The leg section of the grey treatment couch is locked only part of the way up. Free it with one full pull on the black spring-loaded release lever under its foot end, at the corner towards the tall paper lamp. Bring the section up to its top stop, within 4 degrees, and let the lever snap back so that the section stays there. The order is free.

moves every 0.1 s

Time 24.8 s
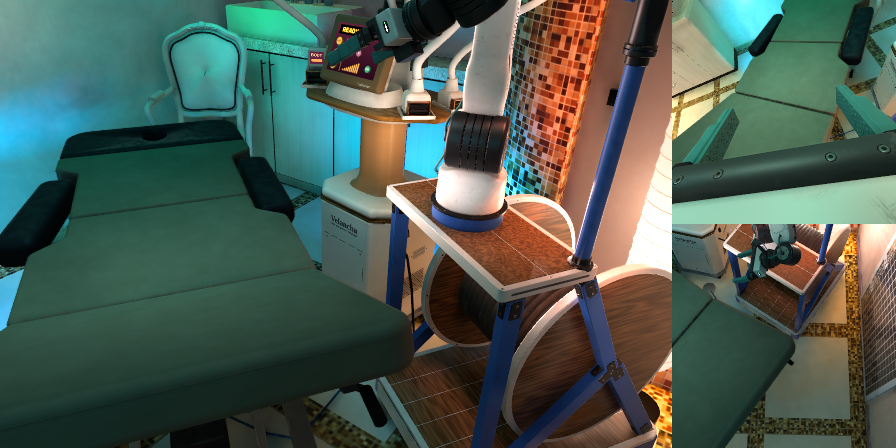C529 R509547477432552551565512575110

hold
R500502497501500499500
R499505492502499498500
R499511483504498496500
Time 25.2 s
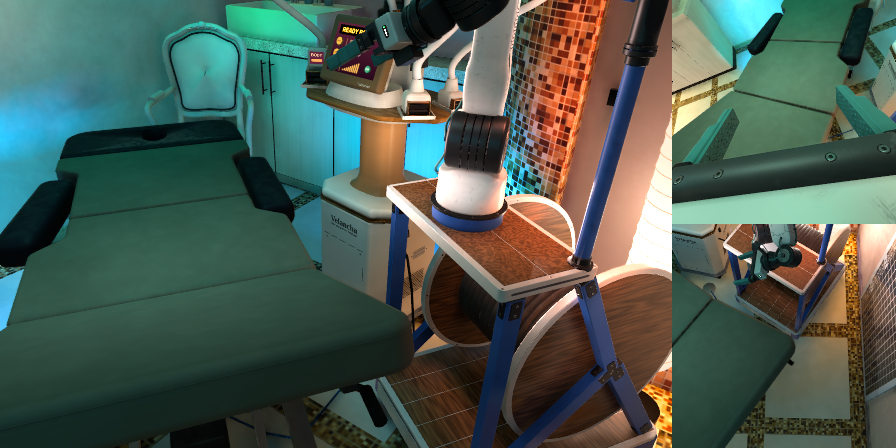C529 R509548475432552552565509576110

R499517473507497494500
R498523463509496493500
R499527458510495492500
R501530455511495491500
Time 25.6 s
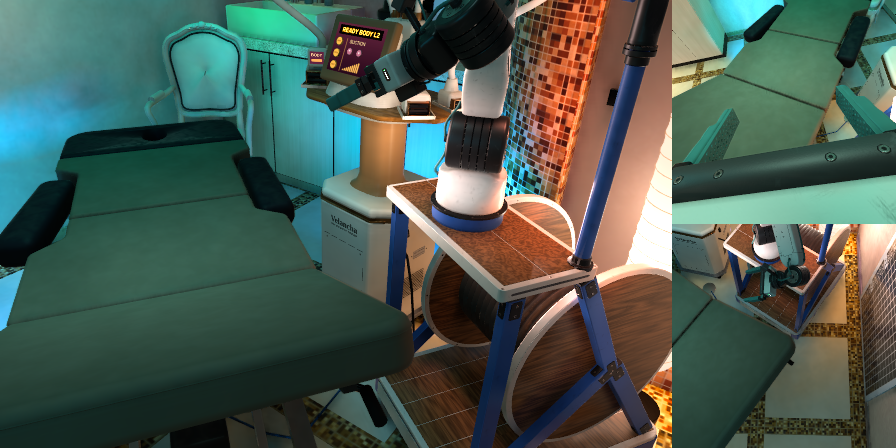C529 R509559458435552555560490580110

R502530455512495491500
R503530455512495491500
R505530455511494492494
R506529455511494492500
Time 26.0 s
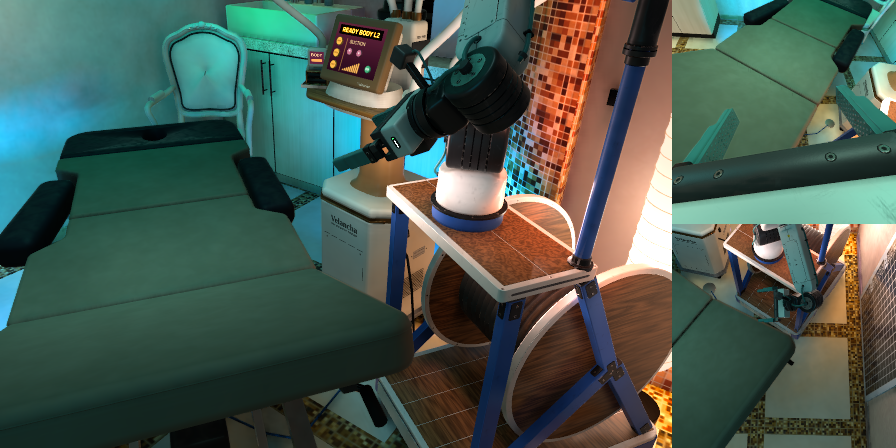C529 R511572438437550559550469580110

R507528456512494492487
R509529455512493493500
R511529456511493494492
R512529456511493494500
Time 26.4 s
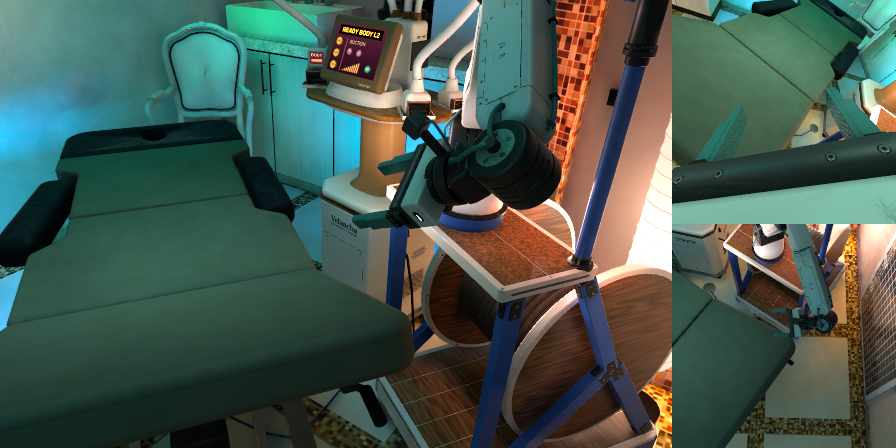C529 R515585418436545562538449577089

R513528457512492494493
R515529457512492494500
R516530458512492495492
R517531460512492495500
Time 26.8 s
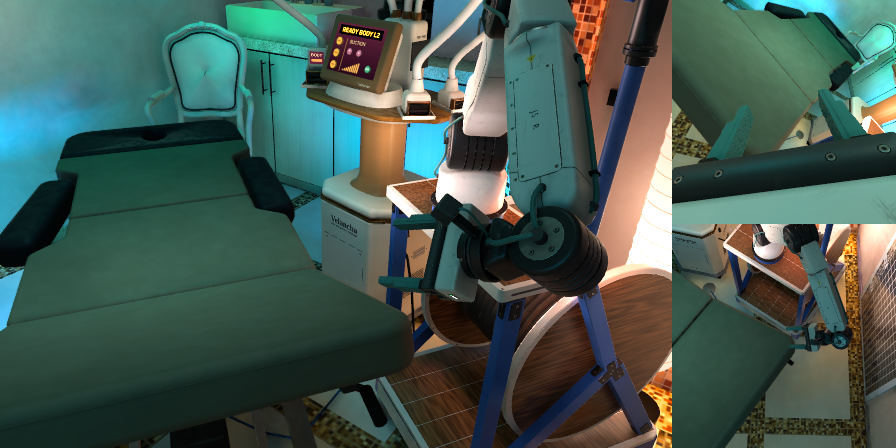C529 R522598399432539562524432569074

R518532462512492495492
R519534463513492495500
R520536465513492495492
R520539469514491495500
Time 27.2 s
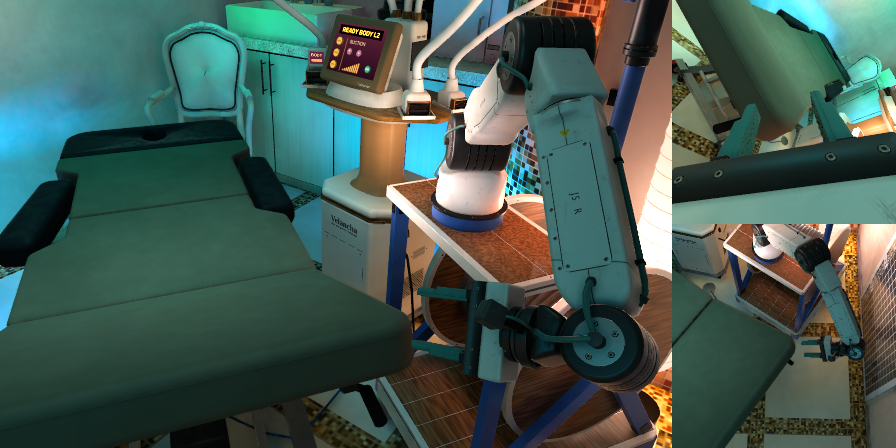C529 R531614383427532561511418556058

R518541473514491496492
R517544477515492496500
R514547482515492496500
R510550489515493496500
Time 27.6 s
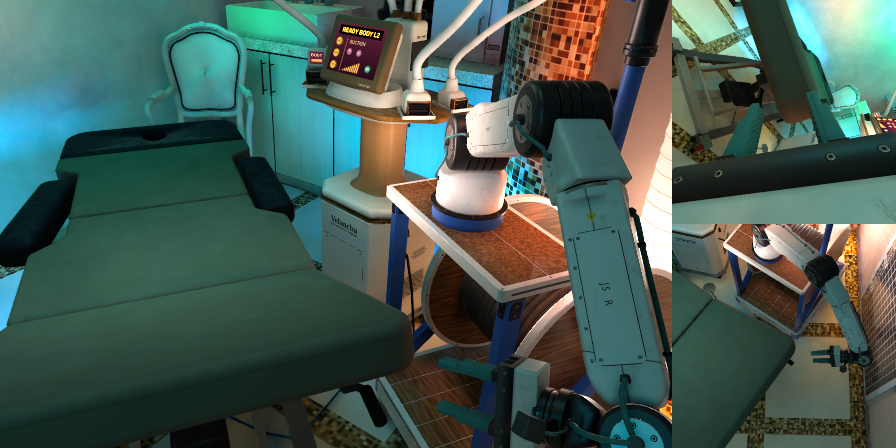C529 R538634374422523558500407537050

R504551497516494497500
R500549503515495497500
R497542507512496497500
R495531508508497498500
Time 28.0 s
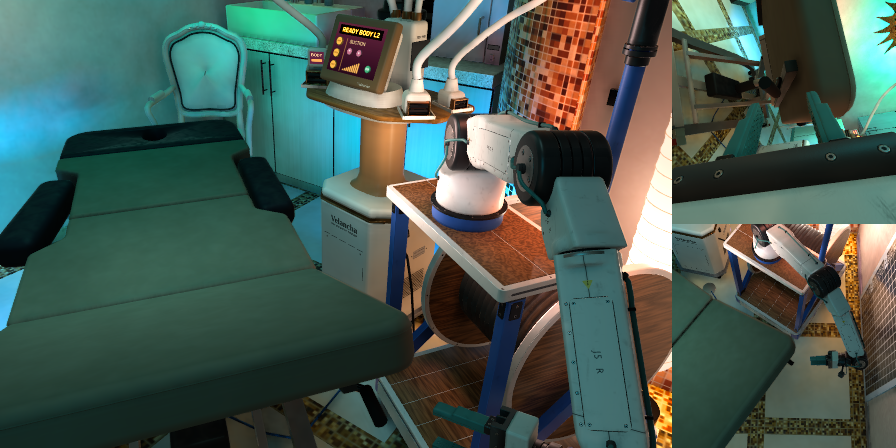C529 R538654376419514556494401516050

R495520507505499499500
R497510505503500499500
hold
hold
R499500500
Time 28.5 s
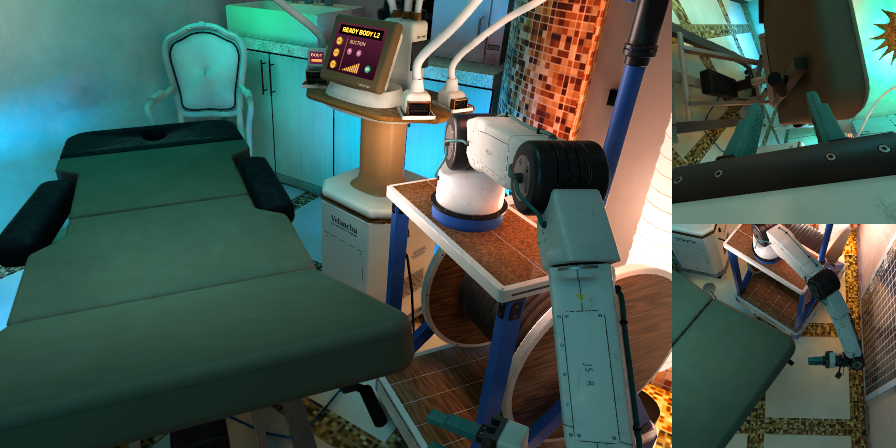C529 R537658377418513556493401512050

R495502504
R490505509
R481508516
R473510522
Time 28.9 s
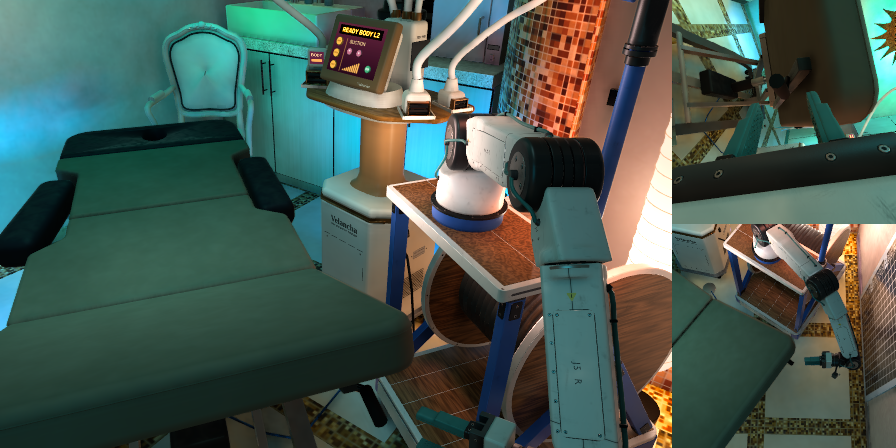C529 R533659380418513556493401512050

R470510524501500500500
R471508523
R475507520
R480505515
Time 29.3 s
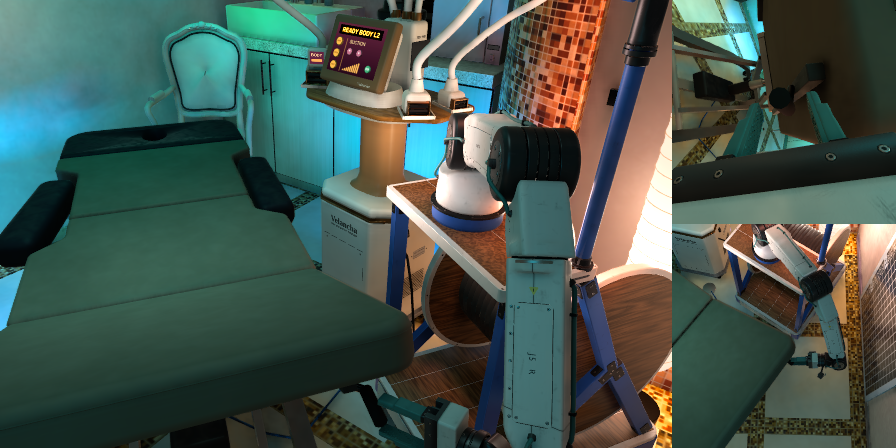C529 R519664391418512557493401511050

R486503510
R491501506
R496500503
hold
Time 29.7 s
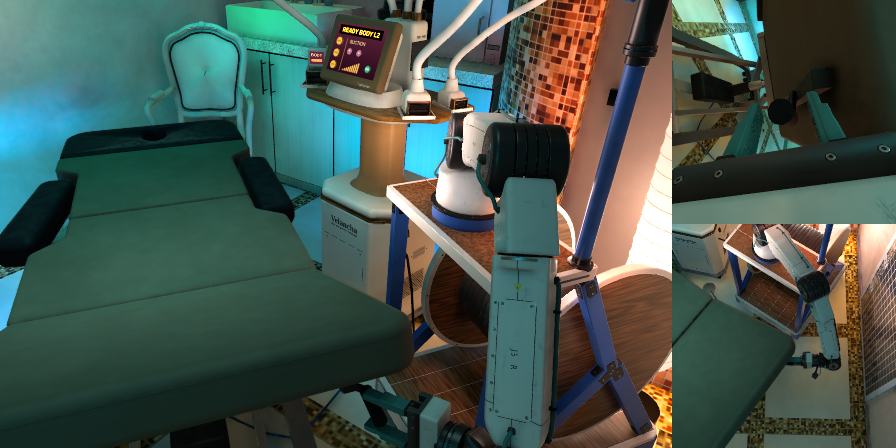C529 R515665394418512557493401511050

hold
R501499500500500500460
R500499500500500500460
R500500500500500500460
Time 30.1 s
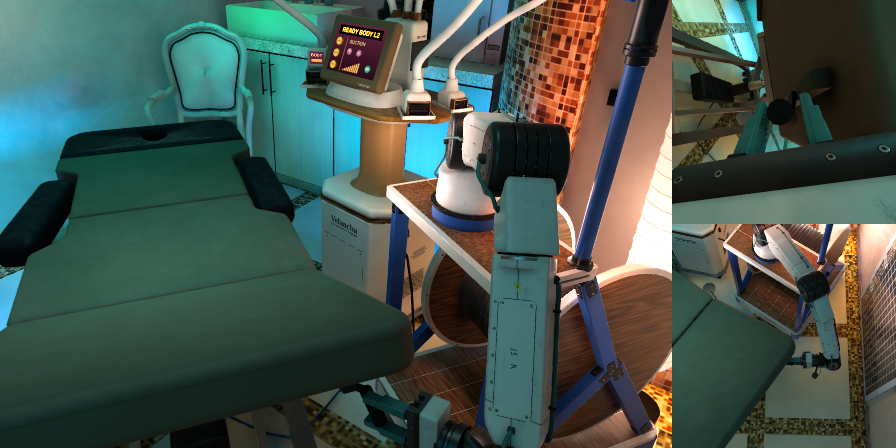C529 R515665394418512557493401511022

R500500500500500500465
hold
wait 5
R501498500496499498500
R501495501493499496500
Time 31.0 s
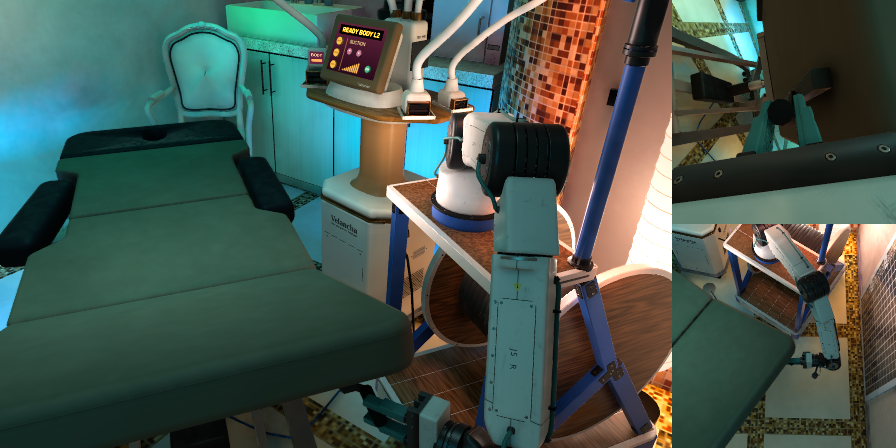C529 R515664394418514556492401513022

R501493501491498494500
R501493501490498493500
R500492501490498493500
R500491502491499494500
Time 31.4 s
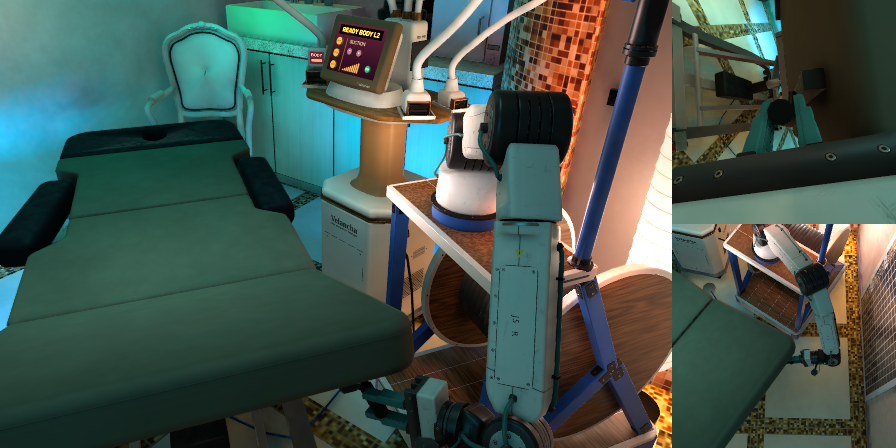C529 R515662394419528552482405525022

R500486503492499495500
R499479505491499495500
R498472507490499495500
R498467509489500495500
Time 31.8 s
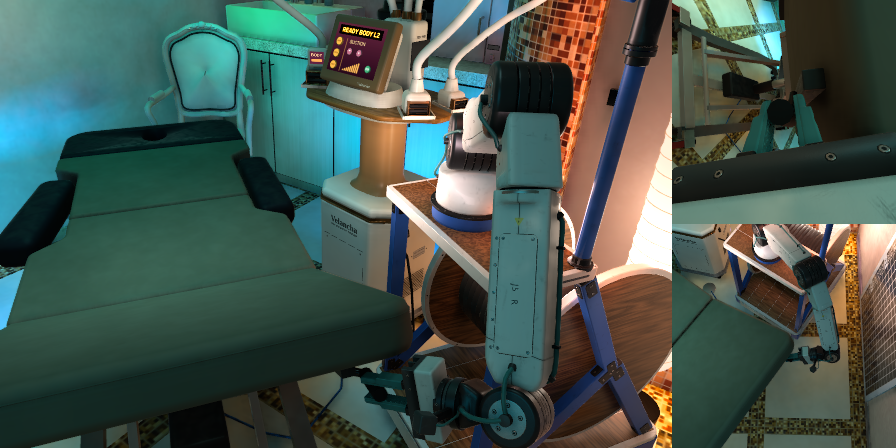C529 R514654396420534549480407531022

R497465510489500495500
R497464511489500495500
R496465512489500495500
R496466513489500495500
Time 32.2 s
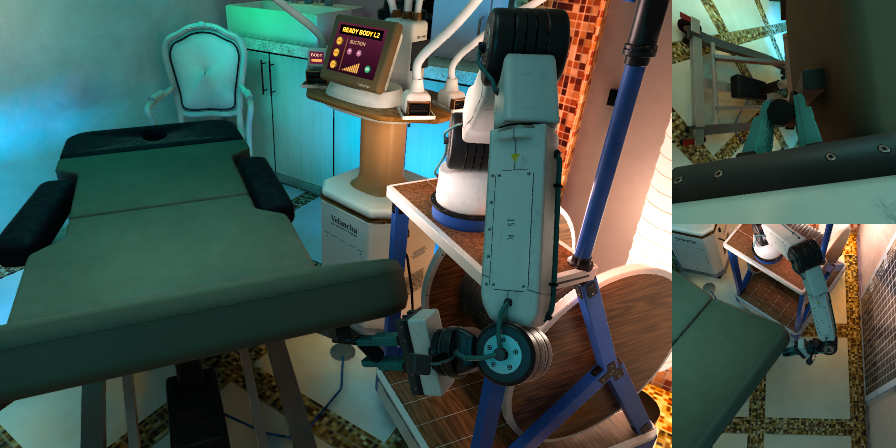C529 R513639401421542545476412540022

R496470512490500496500
R497474511491500496500
R498481508493500497500
R498486506494500497500
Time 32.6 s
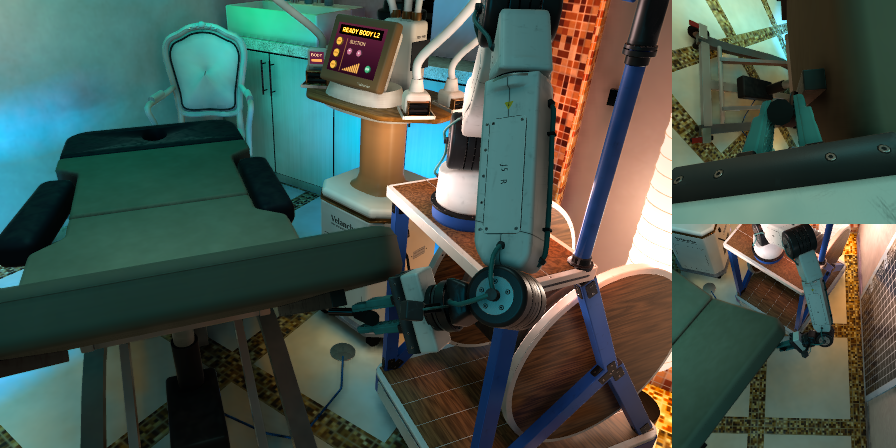C529 R511629406422548541473416547022

R500490503495500498500
R500492502
R500492502495500498500
hold
hold
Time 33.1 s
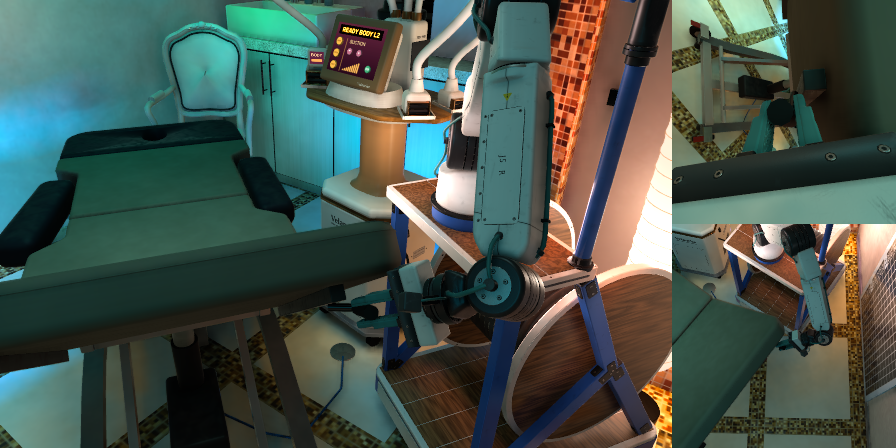C529 R511627406423549540472417548022

R500495501498501501510
R500497500501502503526
R500497500501502502500
hold
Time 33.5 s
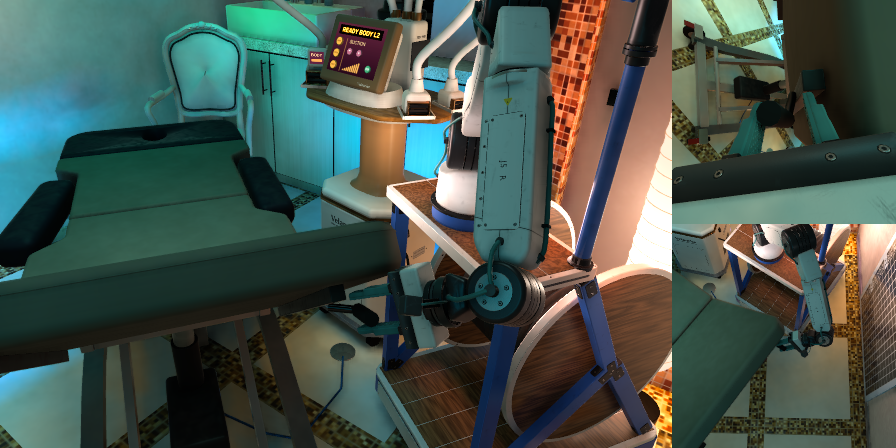C529 R510626407422547543474415546049

hold
R501499499500501501500
R501500498502501502500
R504500496503501503500
